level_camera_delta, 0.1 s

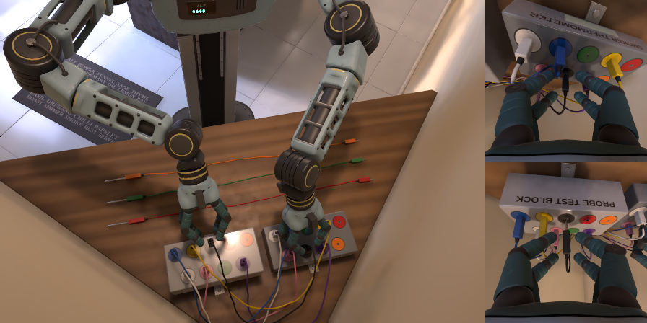R -37 766 179, 21 72 -66, 95 0 30, 25, tips 19 -21 131, 19 21 131, -19 20 131, -19 -20 131. L 186 812 177, 23 88 -42, 89 -1 46, 29, tips 19 21 131, 19 -24 132, -19 -21 131, -19 21 131. Base. Camera 906, 5 91 42, 100 -5 0

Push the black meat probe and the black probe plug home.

R501498499501500499499t500500500i500500500m500500500r500500500 L500501500500500500497t500500500i500503499m500500500r500500500 B500500500
